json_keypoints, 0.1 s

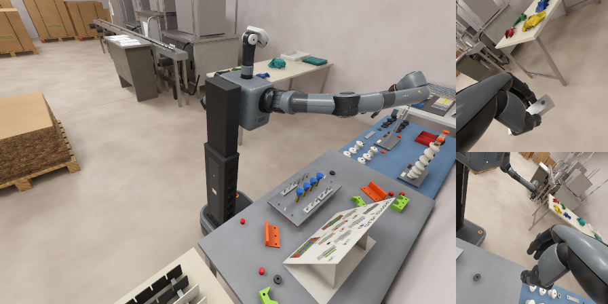R 449 -500 411, 0 1 -100, 17 98 1, 33, tips 17 22 124, 26 71 125, 6 71 124, -13 40 67. L 484 553 57, -1 -1 -100, -54 -84 1, 18, tips 17 -30 123, 25 -65 124, 6 -65 124, -14 -42 57. Base. Camera -734 -811 898, 51 61 -61, 78 -63 2
{"right": {"points": [448.5, -501.2, 530.5, 444.2, -526.2, 410.3, 453.3, -474.5, 410.7], "thumb": [17.2, 22.4, 123.6], "index": [25.8, 71.5, 124.5], "middle": [5.6, 71.4, 124.2], "ring": [-13.1, 40.4, 66.8]}, "left": {"points": [484.8, 554.3, 177.3, 473.9, 537.0, 57.6, 494.3, 568.9, 57.1], "thumb": [17.3, -30.5, 122.8], "index": [25.1, -64.9, 124.4], "middle": [5.6, -64.8, 124.0], "ring": [-13.5, -42.3, 56.9]}, "base": [0.0, 0.0, 0.000]}

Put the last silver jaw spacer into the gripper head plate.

{"right": {"points": [446.4, -501.5, 531.1, 442.4, -526.5, 410.9, 451.6, -474.8, 411.3], "thumb": [17.1, 22.0, 123.6], "index": [25.4, 71.9, 124.5], "middle": [5.6, 71.5, 124.2], "ring": [-13.2, 40.4, 66.9]}, "left": {"points": [483.1, 554.1, 178.6, 476.4, 543.0, 58.8, 489.1, 562.7, 58.5], "thumb": [20.7, -57.8, 111.8], "index": [24.2, -50.6, 119.9], "middle": [5.6, -51.6, 118.5], "ring": [-13.3, -42.0, 57.1]}, "base": [-52.9, 0.0, 0.000]}
